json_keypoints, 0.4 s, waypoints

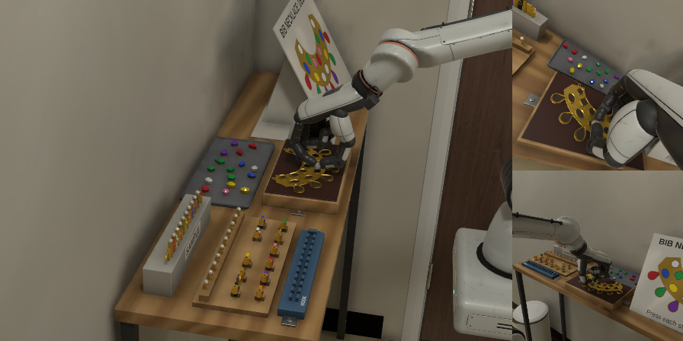R 489 15 892, 0 -1 -100, 98 -20 0, 0, tips 24 52 155, 26 80 157, 9 62 96, -14 58 86, -30 57 78. Base. Camera 338 1573 1685, 16 -87 -46, -98 -19 4
{"arm": {"points": [489.4, 16.4, 1012.1, 479.5, 17.3, 892.1, 499.1, 13.4, 892.1], "thumb": [24.3, 52.2, 154.6], "index": [25.8, 79.7, 156.9], "middle": [9.4, 62.0, 95.6], "ring": [-13.7, 58.4, 85.5], "little": [-30.3, 56.7, 77.5]}, "base": [0.0, 0.0, 0.000]}

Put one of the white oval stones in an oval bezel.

{"arm": {"points": [490.1, 16.2, 1006.2, 479.9, 17.2, 886.2, 500.0, 13.1, 886.2], "thumb": [24.5, 54.9, 153.2], "index": [25.9, 77.2, 155.6], "middle": [9.4, 62.1, 95.9], "ring": [-13.8, 58.4, 85.5], "little": [-29.8, 56.7, 77.6]}, "base": [0.1, -0.1, 0.000]}
